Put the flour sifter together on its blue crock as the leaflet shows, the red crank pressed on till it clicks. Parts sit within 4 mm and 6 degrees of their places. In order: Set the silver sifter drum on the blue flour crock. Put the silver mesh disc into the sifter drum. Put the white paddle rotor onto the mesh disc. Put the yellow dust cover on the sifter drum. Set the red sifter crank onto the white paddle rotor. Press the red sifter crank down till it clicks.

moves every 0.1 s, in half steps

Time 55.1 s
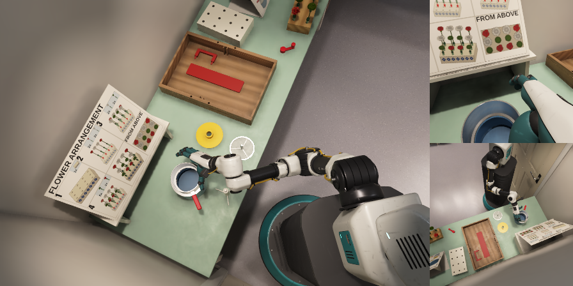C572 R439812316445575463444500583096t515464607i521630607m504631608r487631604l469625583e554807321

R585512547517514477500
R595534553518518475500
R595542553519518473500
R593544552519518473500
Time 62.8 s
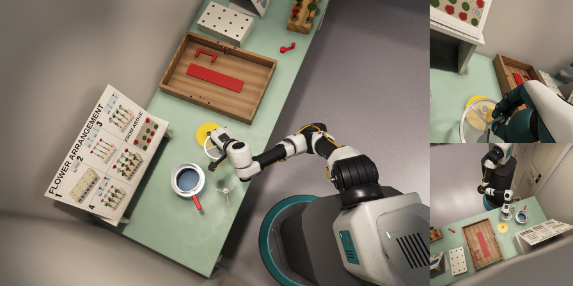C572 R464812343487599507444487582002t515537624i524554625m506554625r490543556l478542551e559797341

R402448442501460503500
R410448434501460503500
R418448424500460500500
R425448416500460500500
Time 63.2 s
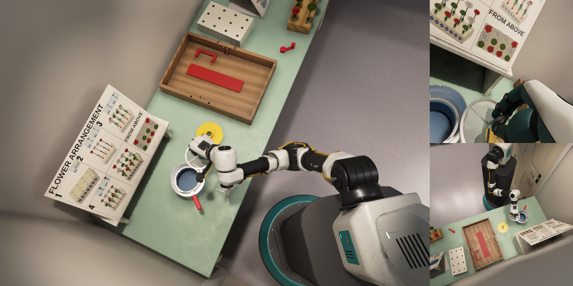C572 R447802331485599504425486565002t515537624i524554625m506554625r490543556l478542551e541802325

R431454410500460500500
R434462409499460502500
R448494423499468502500
R462534443499476502500
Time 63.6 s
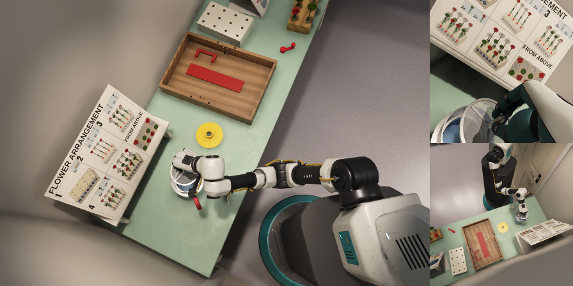C572 R435798315485599500412486546002t515537624i524554625m506554625r490543556l478542551e528801308

R483562470500488500500
R496560488
R501538496
R503516499
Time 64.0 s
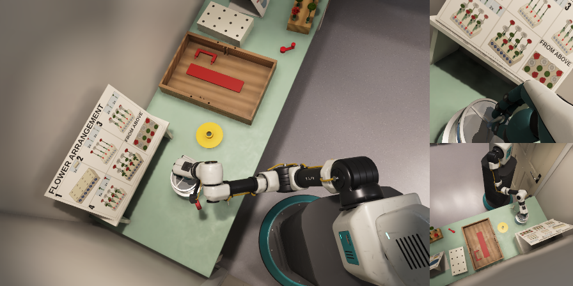C572 R433809313485599499410487542002t515537624i524554625m506554625r490543556l478542551e532804305

hold
hold
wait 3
R504494500
hold
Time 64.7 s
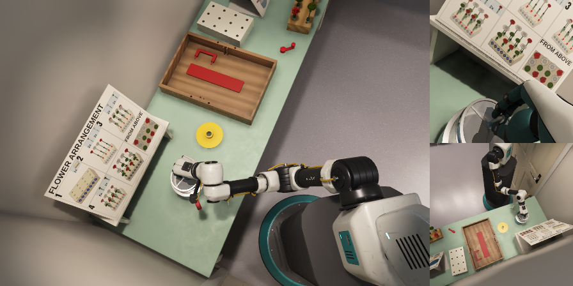C572 R434809313485599499410486542002t515537624i524554625m506554625r490543556l478542551e532804305

R504494500
hold
hold
R503496499502498501500t500513496m500495498
R501500498503498497500
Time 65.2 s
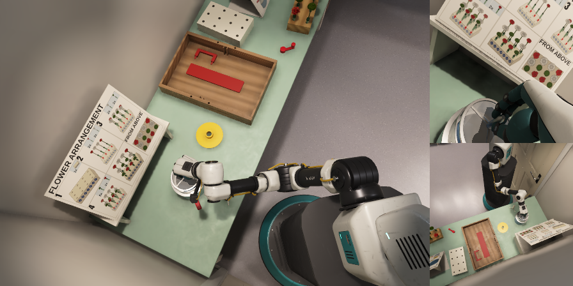C572 R434808313485599500410486542002t515537624i524554625m506554625r490543556l478542551e533804305

R499504497505500493500
R499510497505500493500
R499516497
R501526498
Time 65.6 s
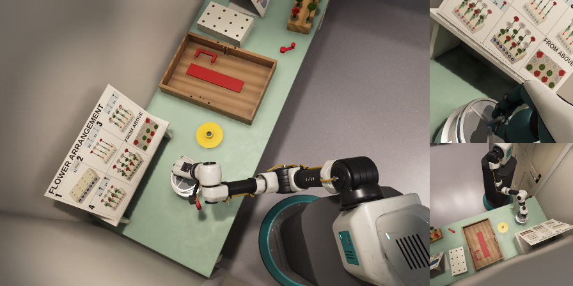C572 R433811313488599502410488541003t515537624i524554625m506554625r490543556l478542551e532804304

R503536499
R503542499
R503546497
R503544497
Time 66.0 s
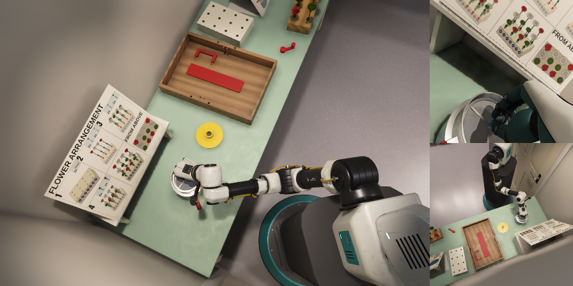C572 R433819313488599502410488541003t515537624i524554625m506554625r490543556l478542551e535806303

R503538499
R502524501
R502514501
hold
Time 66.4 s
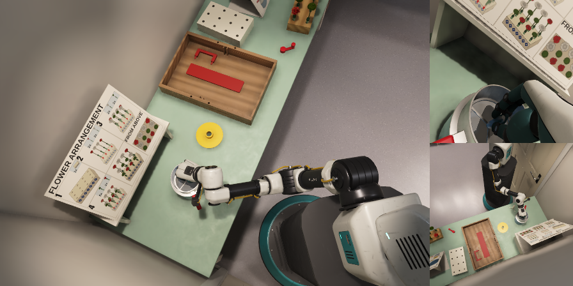C572 R433825313488599502410488541003t515537624i524554625m506554625r490543556l478542551e537807303

hold
R503498499
R503498499
hold
Rt501507498i499496499m500497499
Rt500499500i500499500m500499500
Rt500498500i500502500m500502500
Rt500496500i500504500m500504500
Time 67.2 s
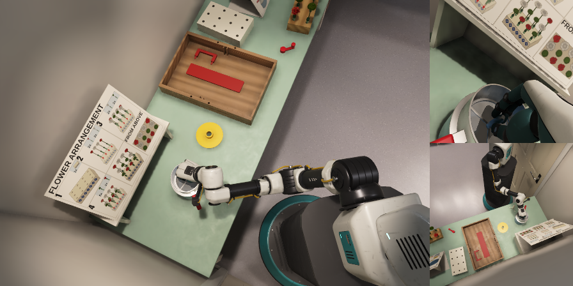C572 R434825313488599502410488541006t515535625i524556626m506555626r490543556l478542551e537807303

Rt500490500i500511500m500513500r500499502l500499501
Rt500489499i500513499m500515499r500497503l500500503
Rt500494500i500509500m500509500r500498506l500499504
Ri500503500r500499504l501497504
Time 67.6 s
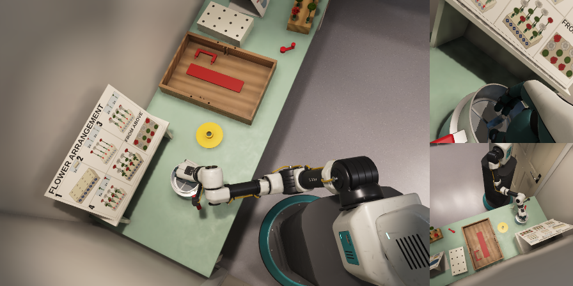C572 R434825313488599502410488541028t514525624i524568625m506569625r490540560l478541554e537807303

Rm500499500r500500503l501498505
R501494498r500500502
R501478498m500499500r500500502
R503456499r500500502l500500502
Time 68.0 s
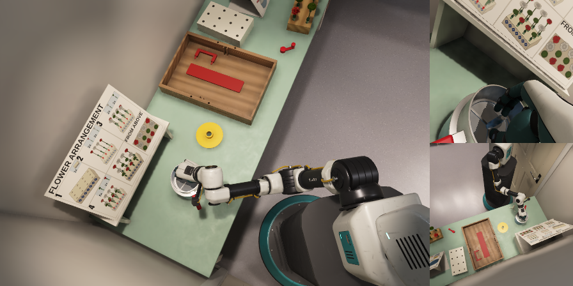C572 R434823313488599502410488541027t515526624i524567625m506568625r490540563l479539558e537806303

R504424500r500500502
R510404502497502501500r500500502
R524400509488502504500r500500502
R542414520478504509500
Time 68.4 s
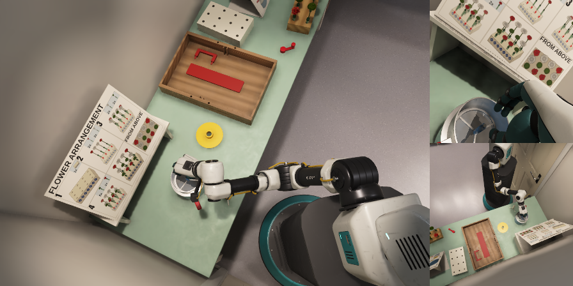C572 R436807314486599498410488543027t515526624i524567625m506567625r490540566l479539560e533804307

R563456532470504512500
R575498535466504515500
R579530530465504514500
R571540521465504514500
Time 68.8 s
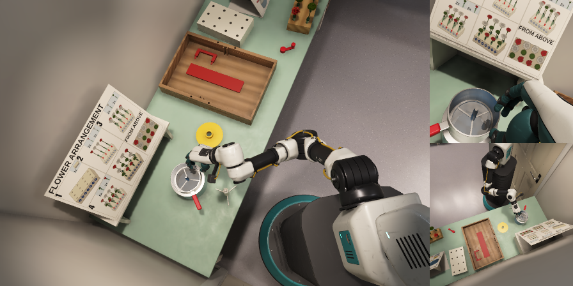C572 R449807320477595478413490548027t515526624i524567625m506567625r490540566l479539560e550799336

R567546510465504514500
R568550500465506514500
R570554490462504516500
R571558476460504515500
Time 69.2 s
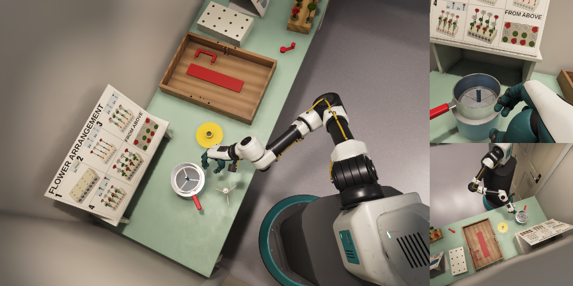C572 R461816320466584458415492552027t515526624i524567625m506567625r490540566l479539560e570778360

R573564466458504516500
R574564457458506516500
R570562456460506515500
R555548461467504513500
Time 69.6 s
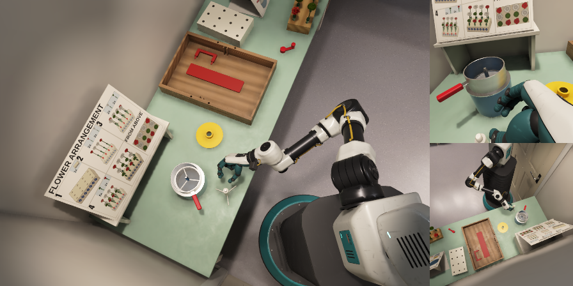C572 R475828312457567439418499557027t515526624i524567625m506567625r490540566l479539560e588781355

R539534470477502510500
R519518484
R505508491496500500500
hold
